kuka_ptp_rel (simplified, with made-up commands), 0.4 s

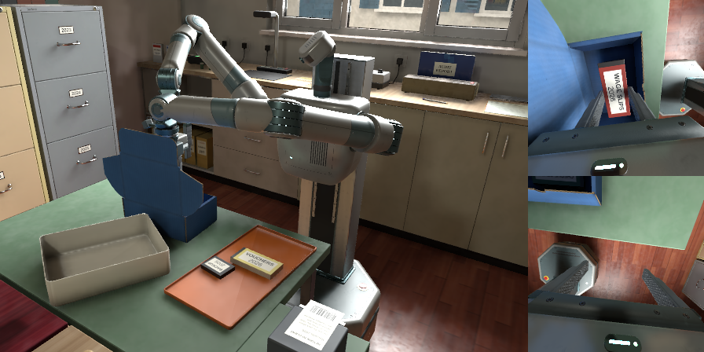R joints 9 130 -10 134 121 -64 30, 347 -441 870, 0 0 -100, 0 -100 0, 128. L joints 108 -18 -96 60 -70 89 -8, 559 -248 846, 0 1 -100, -100 -8 0, 54. Torso joints 472. Base. Camera 1378 597 1401, -78 -49 -40, -54 84 3

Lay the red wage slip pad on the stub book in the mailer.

R: PTP_REL {A1 -0.02, A2 -0.03, A3 -0.02, A4 -0.06, A5 0.00, A6 -0.02, A7 -0.05}
L: PTP_REL {A1 -1.56, A2 0.04, A3 -1.07, A4 0.98, A5 -1.00, A6 -1.52, A7 0.63}
L: GRIP(47.3)
